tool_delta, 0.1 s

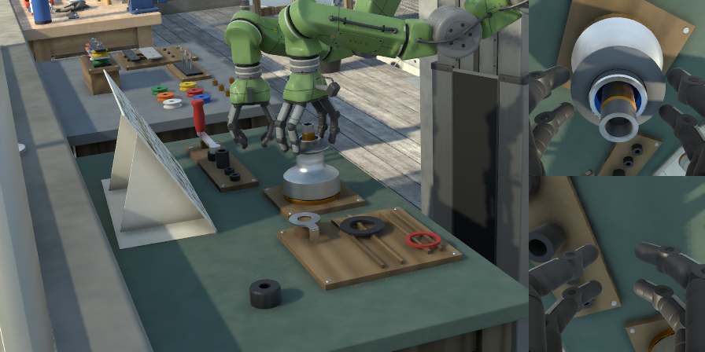R -69 608 1923, 0 100 0, 100 0 2, 30, tips 18 -23 146, 18 23 146, -18 23 146, -18 -22 146. L 52 556 1720, 0 100 0, -77 0 -64, 81, tips 19 50 147, 18 -48 147, -18 -48 147, -18 49 147. Base. Camera 686, -3 34 94, 100 7 0

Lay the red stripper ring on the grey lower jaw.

R500500500500500500501t500500500i500501500m500500500r500500500 L500500500500500500503t500500500i500497500m500497500r500502500 B500500500
